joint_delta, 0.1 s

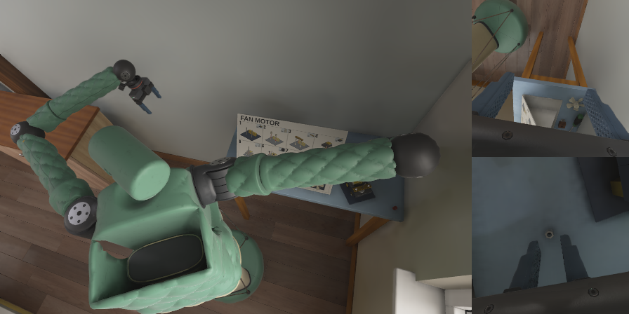R joints 42 120 -104 97 120 -34 -33, 102 -960 50, 0 0 -100, 18 98 0, 27. L joints 92 36 -80 117 104 -90 -43, 622 9 383, -12 -17 -98, 82 -58 0, 90. Torso joints 904. Base. Camera -312 -313 1296, 49 1 -87, -24 -96 -15

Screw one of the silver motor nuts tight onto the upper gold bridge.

R505492492493500503492500 L500498500499500500500500 B500500500
